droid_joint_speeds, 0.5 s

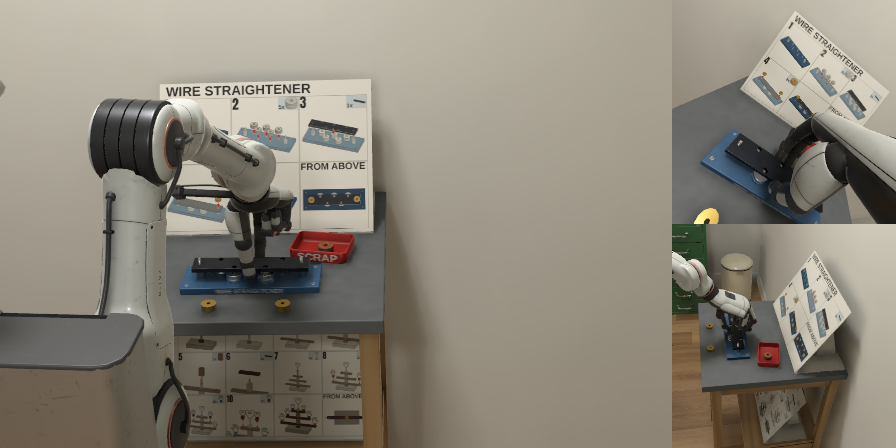R joints 7 12 111 20 22 -38, 679 -24 48, 6 2 -100, 100 7 6, 36, tips 22 37 176, 33 94 178, 8 95 177, -14 60 80, -31 59 72. Torso joints 362. Camera -1057 -428 994, 89 13 -45, 12 -99 -4

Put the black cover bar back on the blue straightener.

[0.00, 0.01, 0.00, 0.03, -0.01, -0.04, 0.84, -0.002, -0.024, 0.007, 0.002, 0.011, 0.003, 0.001, 0.012, 0.005, 0.000, 0.000, 0.000, 0.000, 0.000, 0.000, 0.000]
